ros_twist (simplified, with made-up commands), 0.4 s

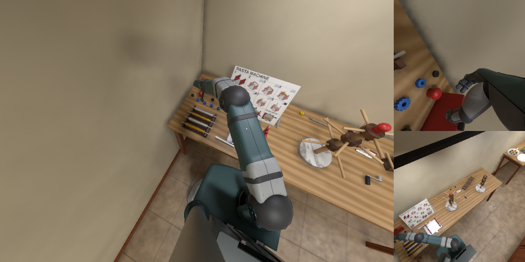R 654 489 965, 56 -12 -82, 21 98 -1, 54, tips 15 12 124, 24 81 125, 6 81 125. Base. Camera -5 201 1736, 38 19 -90, 45 -89 0

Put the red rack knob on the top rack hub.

twist: {linear: {x: -0.010, y: 0.031, z: -0.035}, angular: {x: 0.00, y: -0.01, z: 0.04}}
gripper: {position: 0.054}
thumb: {thumb_x: 0.000, thumb_y: 0.000, thumb_z: 0.000}
index: {index_x: 0.000, index_y: 0.000, index_z: 0.000}
middle: {middle_x: 0.000, middle_y: 0.000, middle_z: 0.000}
cmd_vel: {linear: {x: 0.000, y: 0.000}, angular: {z: 0.000}}
